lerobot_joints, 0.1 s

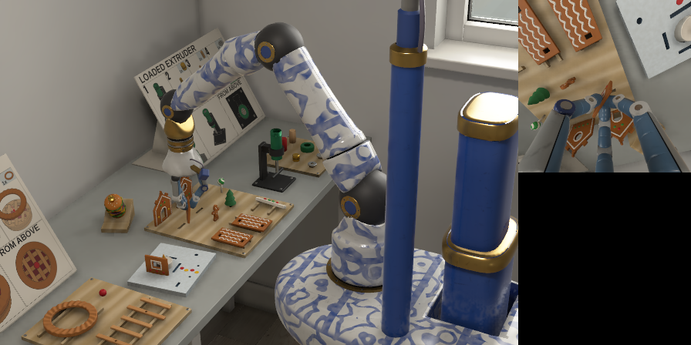R joints 16 34 10 97 -9 49 -38, 544 -79 66, 1 -2 -100, 81 59 -1, 2, tips 0 -12 147, 6 4 145, -7 4 145. Torso joints 440. Base. Camera -475 1357 1085, 44 -76 -48, -88 -48 -4
{"j1.pos": 16.0, "j2.pos": 34.3, "j3.pos": 9.8, "j4.pos": 96.6, "j5.pos": -8.6, "j6.pos": 49.4, "j7.pos": -38.1, "grip.pos": 2, "thumb_x.pos": 0.0, "thumb_y.pos": -12.3, "thumb_z.pos": 147.0, "index_x.pos": 6.0, "index_y.pos": 3.6, "index_z.pos": 145.4, "middle_x.pos": -7.0, "middle_y.pos": 4.2, "middle_z.pos": 144.7, "t1.pos": 440.1, "forward.pos": 0.0, "left.pos": 0.0, "turn_left.pos": 0.0}

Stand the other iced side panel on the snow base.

{"j1.pos": 15.2, "j2.pos": 33.2, "j3.pos": 11.9, "j4.pos": 98.6, "j5.pos": -10.6, "j6.pos": 48.6, "j7.pos": -43.1, "grip.pos": 0, "thumb_x.pos": 0.0, "thumb_y.pos": -2.4, "thumb_z.pos": 142.3, "index_x.pos": -0.2, "index_y.pos": -4.8, "index_z.pos": 140.0, "middle_x.pos": -3.0, "middle_y.pos": -1.8, "middle_z.pos": 141.7, "t1.pos": 440.1, "forward.pos": 0.2, "left.pos": -0.1, "turn_left.pos": 0.0}
